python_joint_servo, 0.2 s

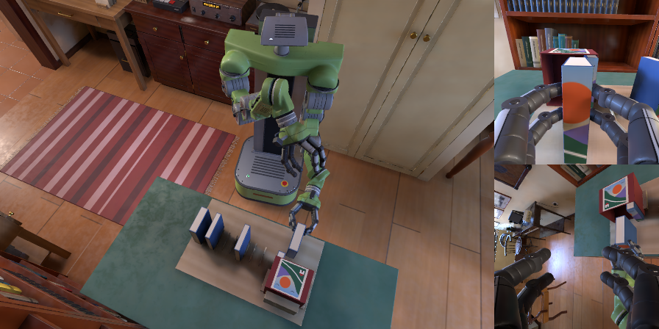R joints -32 80 53 16 148 122 -76, 602 183 433, 55 56 -63, -6 -72 -69, 64, tips 18 -40 147, 18 40 147, -18 40 147, -18 -40 147. L joints 9 -20 67 80 39 -52 83, 681 217 124, 99 -15 -8, -15 -99 0, 27, tips 18 22 146, 18 -22 146, -18 -21 146, -18 22 146. Torso joints 422. Base. Camera 1097 122 1199, -51 -14 -85, -24 97 -1
right.servo_j([-0.561, 1.392, 0.928, 0.285, 2.588, 2.133, -1.335])
right.gripper.move(0.064)
right.move_thumb(0.018, -0.040, 0.147)
right.move_index(0.018, 0.040, 0.147)
right.move_middle(-0.018, 0.040, 0.147)
right.move_ring(-0.018, -0.040, 0.147)
left.servo_j([0.158, -0.351, 1.170, 1.396, 0.686, -0.903, 1.452])
left.gripper.move(0.027)
left.move_thumb(0.018, 0.022, 0.146)
left.move_index(0.018, -0.022, 0.146)
left.move_middle(-0.018, -0.021, 0.146)
left.move_ring(-0.018, 0.022, 0.146)
torso.move(0.422)
base.move(0.000, 0.000, 0.000)

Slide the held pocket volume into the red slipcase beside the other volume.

right.servo_j([-0.561, 1.390, 0.931, 0.286, 2.587, 2.134, -1.335])
right.move_index(0.018, 0.041, 0.147)
right.move_middle(-0.018, 0.041, 0.147)
left.servo_j([0.154, -0.341, 1.164, 1.387, 0.682, -0.891, 1.448])
left.gripper.move(0.012)
left.move_thumb(0.018, -0.005, 0.133)
left.move_index(0.018, 0.017, 0.125)
left.move_middle(-0.018, 0.017, 0.125)
left.move_ring(-0.018, -0.017, 0.125)
